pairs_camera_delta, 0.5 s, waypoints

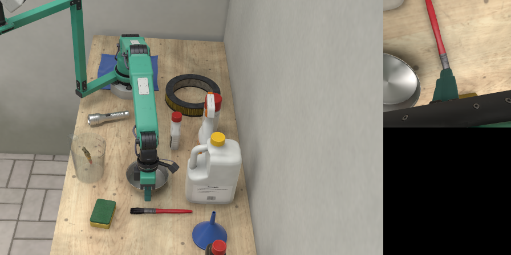R -144 228 1658, -5 85 52, 7 52 -85, 0. Camera 1362, 9 -74 -67

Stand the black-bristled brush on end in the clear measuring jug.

position x=-4 y=+21 z=+13 rotation rx=+0.2 ry=-1.4 rz=-0.9 grip=+35
